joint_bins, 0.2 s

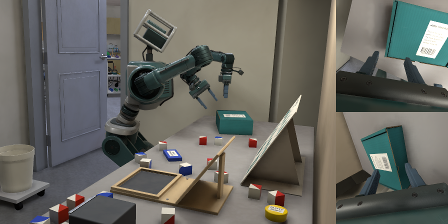R joints 119 17 -101 133 -108 87 28, 371 -27 908, 65 0 -76, -76 0 -65, 61. L joints 118 32 -106 96 114 -87 61, 459 123 933, 0 0 -100, 1 -100 0, 60. Torso joints 246. Base. Camera 330 -1884 1218, -10 98 -19, 99 11 3

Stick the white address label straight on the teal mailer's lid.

done
